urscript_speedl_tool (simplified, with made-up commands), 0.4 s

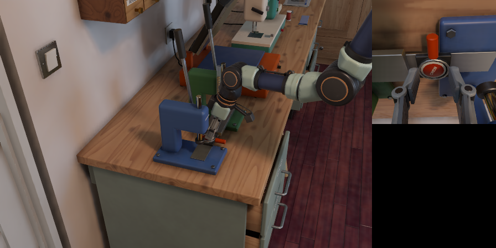R 57 764 1088, -31 94 12, -36 0 -93, 43. Base. Camera 830, -2 56 83, 100 4 0

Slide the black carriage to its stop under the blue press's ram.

speedl(in_tool([0.090, 0.001, 0.006, 0.01, -0.09, -0.01]), a=5)
rq_move(160)
set_base([0.000, 0.000, 0.000])
